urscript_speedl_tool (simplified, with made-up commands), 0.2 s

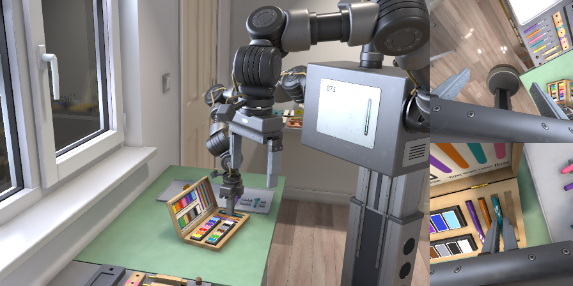R 73 722 1482, 0 100 0, 44 0 90, 8. L 81 298 796, 0 100 0, -53 0 85, 110. Base. Camera 756, 1 29 96, 100 -2 0

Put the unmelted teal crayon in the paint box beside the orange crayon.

right: speedl(in_tool([0.001, 0.002, 0.004, 0.00, 0.00, 0.00]), a=5)
right: rq_move(242)
left: speedl(in_tool([0.000, 0.000, 0.000, 0.00, 0.00, 0.00]), a=5)
left: rq_move(0)
set_base([0.000, 0.000, 0.00])
